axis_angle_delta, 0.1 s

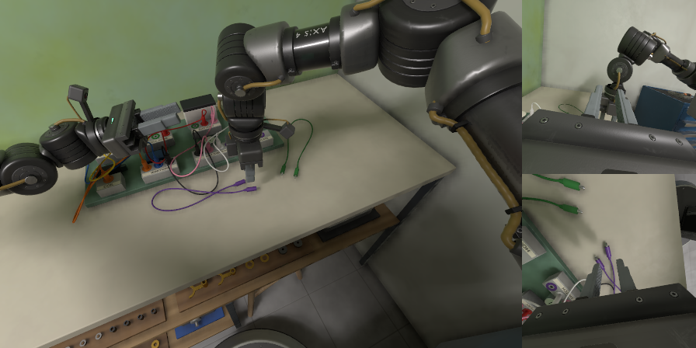R 515 32 80, 0 0 -100, -98 -20 0, 27. L 518 172 247, 21 -96 21, -98 -21 0, 25. Base. Camera 127 1 535, 64 0 -77, 0 -100 0

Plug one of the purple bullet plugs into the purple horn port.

right position: 0.3 -1.1 -2.7; rotation: -0.23 0.94 -0.26 0.1; gripper: 2.8
left position: 0.0 0.0 0.0
base: 0.0 0.0 0.0
